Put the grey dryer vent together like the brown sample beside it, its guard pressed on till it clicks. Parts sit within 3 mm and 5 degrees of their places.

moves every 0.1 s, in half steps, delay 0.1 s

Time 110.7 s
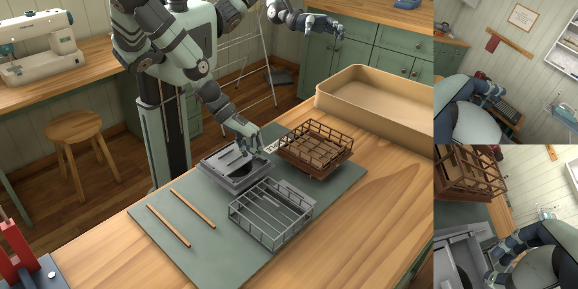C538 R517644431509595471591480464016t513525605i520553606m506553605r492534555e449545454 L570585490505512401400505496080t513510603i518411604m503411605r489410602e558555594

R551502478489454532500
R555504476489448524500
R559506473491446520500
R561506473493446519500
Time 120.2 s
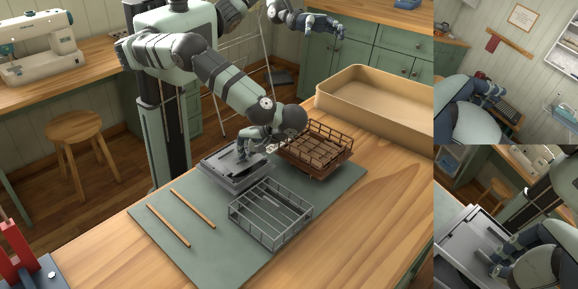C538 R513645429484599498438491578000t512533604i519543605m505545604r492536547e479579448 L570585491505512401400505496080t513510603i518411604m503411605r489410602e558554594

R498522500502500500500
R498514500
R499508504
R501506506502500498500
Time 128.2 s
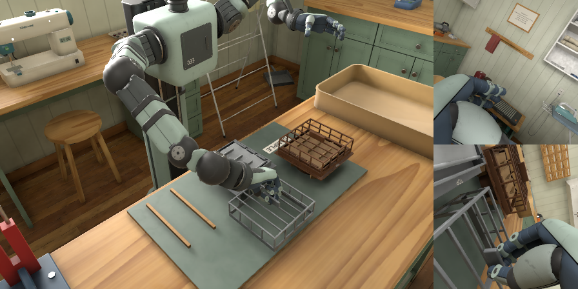C538 R527649396540590484573479566002t513532605i520546605m505547605r492534552e442584429 L570585490505512401400505496080t513510603i518411604m503411605r489410602e558555594

R499398504500500498500
R499394504r500500498
R498392502
R500390502t501512496r500501498
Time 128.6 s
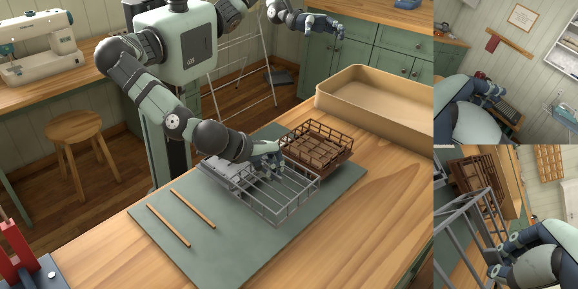C538 R526627396541590484573479565002t513532605i520546605m505547605r492534550e439574432 L570585490505512401400505496080t513510603i518411604m503411605r489410602e558555594

R499390504498500498500
R497392505
R495404509498500498500
R496428511497500496500r500501499
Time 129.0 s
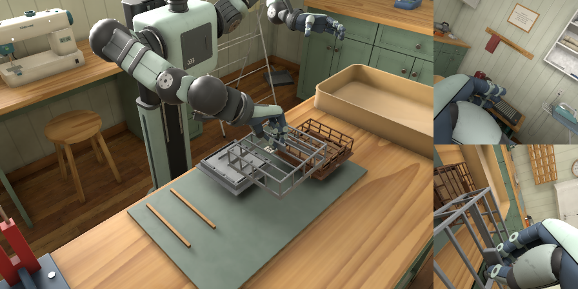C538 R526605396542589483572479566002t513532605i520546605m505547605r492535548e437566435 L570585490505512401400505496080t513510603i518411604m503411605r489410602e558555594

R496482513497500496500
R496548511497500496500
R495592507
R495608505498500498500e493534479
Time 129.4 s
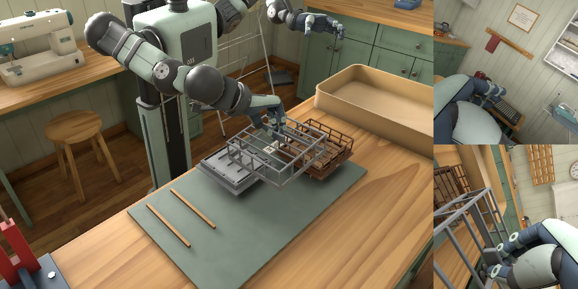C538 R525606398544588481572478566002t513532605i520546605m505547605r492536547e435563437 L570585491505512401400505496080t513510603i518411604m503411605r489410602e558555594

R497604505
R497596507500500498500
R497584507500500498500
R497568505
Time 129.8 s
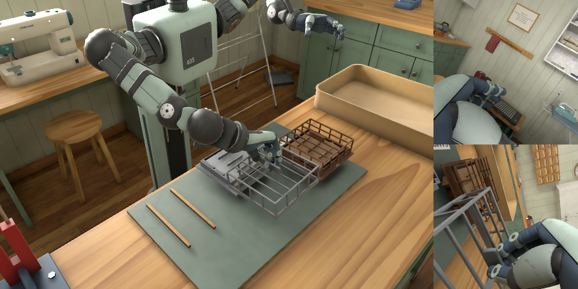C538 R525628398545587481572478566002t513532605i520546605m505547605r492536547e434570433 L570585490505512401400505496080t513510603i518411604m503411605r489410602e558554594

R498544502
R498518502
hold
hold
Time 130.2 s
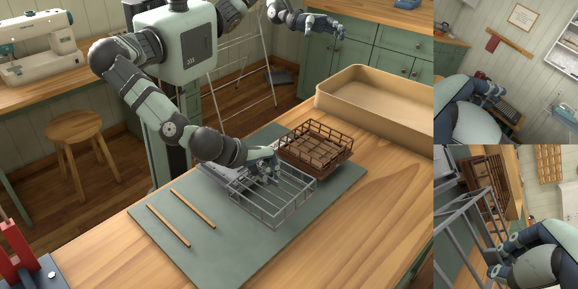C538 R525636398545587481572478566002t513532605i520546605m505547605r492536547e436574431 L570585490505512401400505496080t513510603i518411604m503411605r489410602e558554594

hold
Rm500496499
R500498502
hold
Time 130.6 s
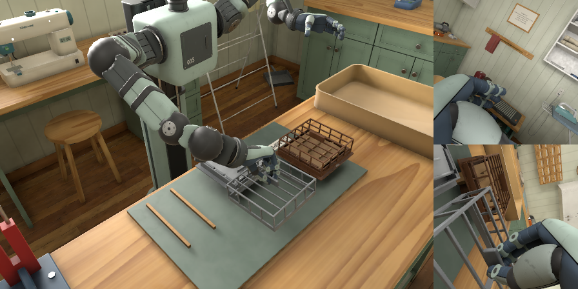C538 R525636398545587481572478566002t513532605i520546605m506547605r492536547e436574431 L570585490505512401400505496080t513510603i518411604m503411605r489410602e558554594

Rm499495498
hold
hold
R492480517496502499500
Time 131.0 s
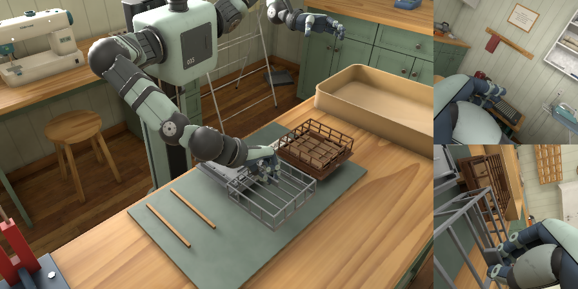C538 R525636398545587481572478566002t513532605i520546605m505547606r492536547e436574431 L570585490505512401400505496080t513510603i518411604m503411605r489410602e558554594

R483466537
R469464561498502498500
R457474581
R453486592502498502500
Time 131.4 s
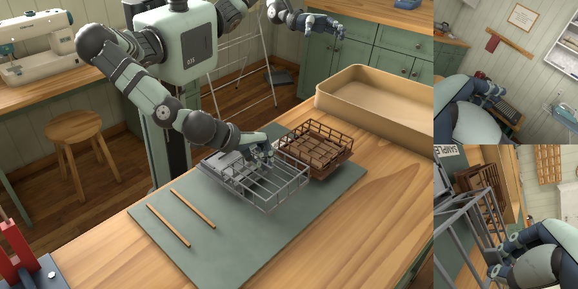C538 R521631407546586478573478565002t513532605i520546605m505547606r492536547e429567434 L570585490505512401400505496080t513510603i518411604m503411605r489410602e558554594

R453496592e443474525
R456504585505498505500e452484519
R459510577509498509500
R467512562510498511500
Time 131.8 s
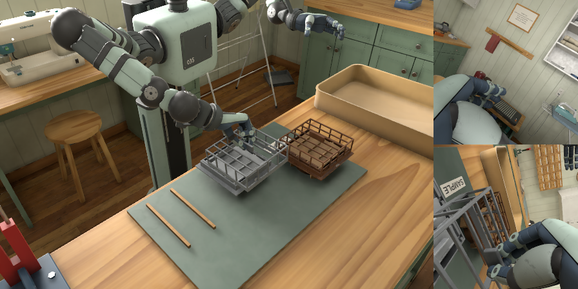C538 R511630426543588481572479566002t513532605i520546605m505547606r492536547e417561440 L570585490505512401400505496080t513510603i518411604m503411605r489410602e558555594

R476512546510498511500
R488506526
hold
hold
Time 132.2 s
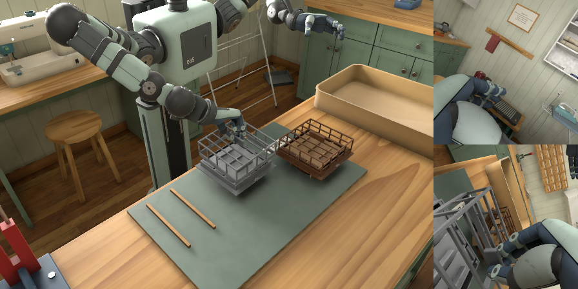C538 R507633433539591486573479565002t513532605i520546605m505547606r492536547e414559442 L570585490505512401400505496080t513510603i518411604m503411605r489410602e559554594

R498498502
R498500502500498500500
R496510501500496502500
R494522499499494504500
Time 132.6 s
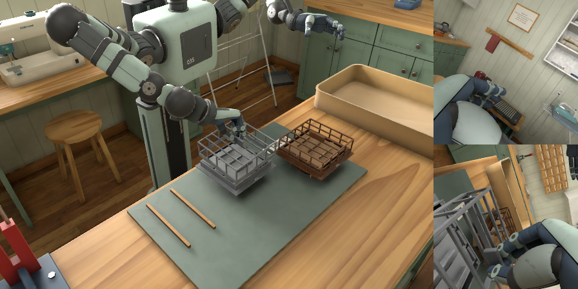C538 R507633433539591486572479566002t513532605i520546605m505547606r492536547e414559442 L570585490505512401400505496080t513510603i518411604m503411605r489410602e559554594

R496522501
R498516502
R499508506
R498502510
